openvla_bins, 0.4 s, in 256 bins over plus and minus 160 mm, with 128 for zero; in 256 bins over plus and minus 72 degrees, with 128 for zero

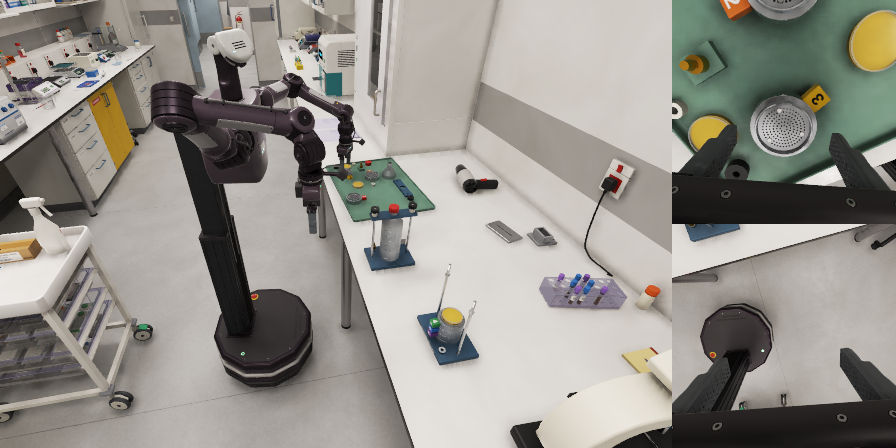R -67 -20 1020, 1 81 59, 4 59 -81, 110. L 50 -308 1845, 1 81 59, -34 55 -76, 92. Base. Camera 901, -1 -81 -59

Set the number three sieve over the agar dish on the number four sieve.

128 128 128 128 128 128 255 128 149 143 128 126 126 161 128 128 128
